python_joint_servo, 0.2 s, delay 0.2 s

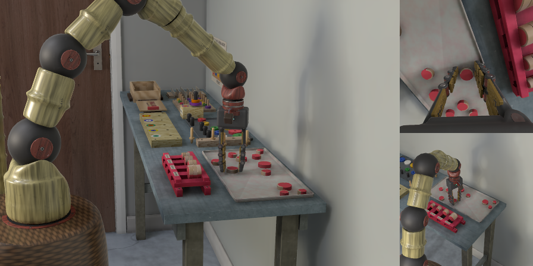R joints -3 22 16 92 0 49 -49, 633 31 34, 0 0 -100, -78 62 0, 41. Torso joints 81. Base. Camera -275 -1408 600, 47 84 -27, 88 -48 1
arm.servo_j([-0.052, 0.386, 0.280, 1.607, -0.001, 0.860, -0.850])
arm.gripper.move(0.041)
torso.move(0.081)
base.move(0.000, 0.000, 0.000)

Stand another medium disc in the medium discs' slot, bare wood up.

arm.servo_j([-0.048, 0.387, 0.279, 1.606, 0.003, 0.870, -0.873])
